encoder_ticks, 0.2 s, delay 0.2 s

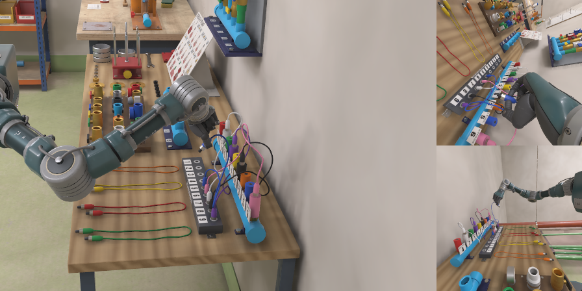R joints 72 52 -46 84 99 -80 -74, 621 -226 243, 45 0 -89, -4 100 -2, 2, tips 18 35 107, 18 58 109, 6 46 63, -10 43 55, -22 42 50. Torso joints 646. Base. Camera 369 -1564 915, 18 88 -44, 98 -18 5
2863,2637,1520,2999,3170,1133,1203,2,18,35,107,18,58,109,6,46,63,-10,43,55,-22,42,50,646,0,0,2048

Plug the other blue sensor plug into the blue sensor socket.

2895,2565,1543,2849,3114,1245,1027,0,22,63,86,25,30,86,6,46,63,-10,43,55,-21,41,51,647,0,0,2048
